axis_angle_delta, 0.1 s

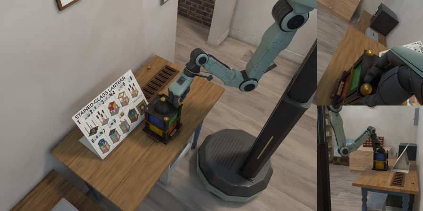R 372 352 221, 1 0 -100, 28 96 1, 14, tips 12 34 149, 29 78 150, 8 54 84, -13 50 75. Base. Camera -16 1113 1285, 34 -51 -79, -82 -57 1

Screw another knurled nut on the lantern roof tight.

position: 0.0 0.0 0.0; gripper: 0.1; thumb: -1.0 0.9 0.0; index: 0.9 -0.8 0.0; middle: 0.0 0.0 0.0; ring: 0.0 0.0 0.0
base: 0.0 0.0 0.0
